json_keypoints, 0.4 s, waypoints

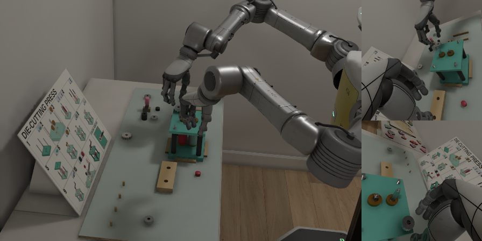R 677 -54 165, 0 1 -100, 61 79 1, 34, tips 14 26 134, 26 76 135, 7 76 135, -11 43 71. L 592 236 232, 0 0 -100, -65 76 0, 29, tips 15 -28 134, 25 -74 135, 7 -73 135, -11 -43 71. Base. Camera 562 1414 958, 6 -86 -51, -99 -10 5
{"right": {"points": [676.4, -55.7, 285.0, 660.1, -75.4, 164.6, 693.4, -32.4, 165.3], "thumb": [14.5, 25.7, 133.9], "index": [25.7, 76.2, 135.4], "middle": [6.6, 76.3, 134.9], "ring": [-10.9, 43.5, 71.0]}, "left": {"points": [592.9, 236.6, 352.3, 576.6, 255.0, 232.3, 608.4, 217.4, 232.3], "thumb": [14.8, -28.0, 134.1], "index": [25.4, -73.7, 135.1], "middle": [7.1, -73.3, 135.4], "ring": [-10.7, -43.2, 71.1]}, "base": [0.0, 0.0, 0.000]}

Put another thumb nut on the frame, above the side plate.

{"right": {"points": [760.8, -151.1, 192.2, 750.6, -177.6, 71.8, 772.0, -121.9, 72.6], "thumb": [13.8, 22.6, 133.9], "index": [25.7, 78.3, 135.4], "middle": [6.3, 78.6, 134.9], "ring": [-10.9, 43.5, 71.1]}, "left": {"points": [594.1, 235.4, 351.8, 577.5, 254.2, 231.8, 609.6, 216.2, 231.8], "thumb": [15.2, -28.0, 134.2], "index": [25.9, -73.7, 134.9], "middle": [7.1, -73.5, 135.5], "ring": [-10.7, -43.1, 71.9]}}
